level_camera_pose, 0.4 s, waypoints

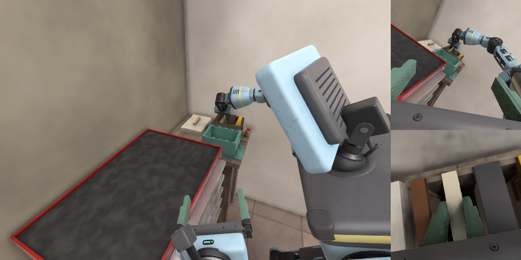R 199 605 1129, 23 83 51, 91 0 -41, 21. L 33 340 251, 11 7 99, 96 -28 -8, 110. Base. Camera 1523, -1 53 85, 100 2 0
R550651532523583551591500459021 L508585313511507599596472492110 B500500500

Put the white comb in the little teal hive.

R550646532523583551591500459000
